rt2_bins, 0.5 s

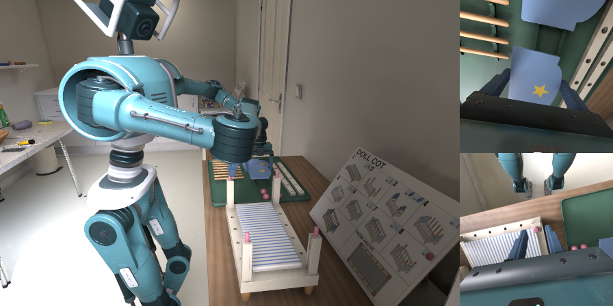R 331 -13 998, -24 -2 -97, -16 99 2, 36. L 446 318 858, 2 -3 -100, 99 11 2, 98. Base. Camera 360 -794 1352, -4 94 -35, 100 4 0

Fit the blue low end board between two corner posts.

0 142 123 154 184 167 147 199 112 64 172 101 100 70 51 128 128 128
